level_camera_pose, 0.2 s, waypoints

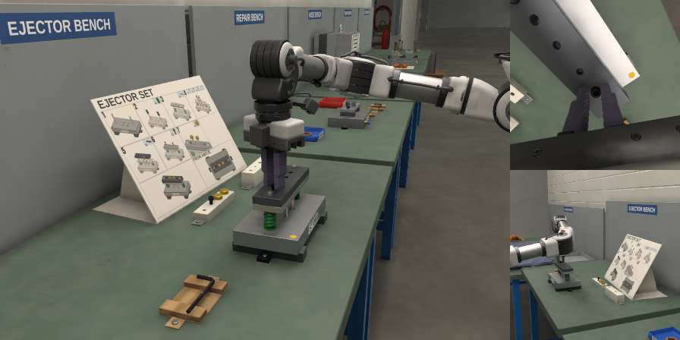R 30 300 810, 1 100 0, 69 -1 -72, 17. Base. Camera 435, -1 32 95, 100 2 0
R508575452501600500569499428017 B500500500

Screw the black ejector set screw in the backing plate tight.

R508575452501600500568499427000 B500501500
